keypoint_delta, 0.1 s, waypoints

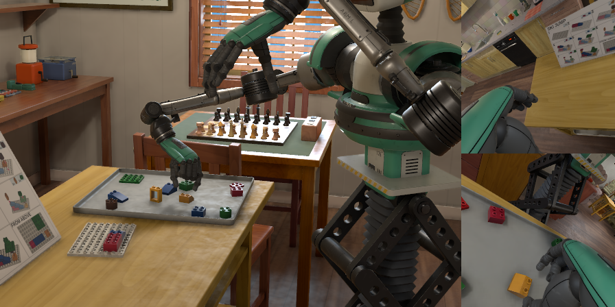R -115 582 1807, -1 100 -1, 90 0 -44, 28, tips 15 17 124, 15 77 125, 6 44 74, -10 40 66, -22 39 60. L 24 196 1166, 0 100 0, 96 0 28, 96, tips 15 12 123, 21 -106 124, 4 -106 125, -13 -107 122, -28 -104 102. Base. Camera 637, 0 26 97, 100 -2 0

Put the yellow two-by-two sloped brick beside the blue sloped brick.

R502506501504500500496501506t500500500i500500500m499500499r500500500l500500500 L500500501500501499500500499 B500500500
